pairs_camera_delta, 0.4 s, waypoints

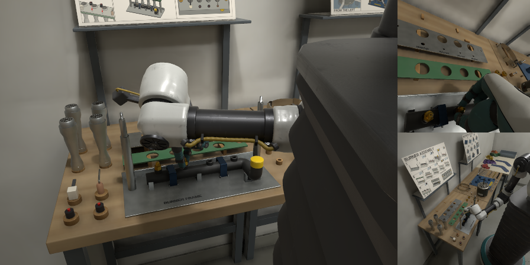R -32 62 644, 1 90 43, 36 -41 84, 3, tips 15 34 124, 16 59 125, 6 45 63, -10 43 56, -22 42 51. Base. Camera 393, -2 -90 -44

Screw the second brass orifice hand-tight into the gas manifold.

position x=+0 y=-1 z=+0 rotation rx=+0.1 ry=+12.1 rz=+5.0 grip=+4 thumb thumb_x=+0 thumb_y=-3 thumb_z=+0 index index_x=+0 index_y=+3 index_z=+0 middle middle_x=+0 middle_y=+0 middle_z=+0 ring ring_x=+0 ring_y=-1 ring_z=+0 little little_x=+1 little_y=-1 little_z=+1
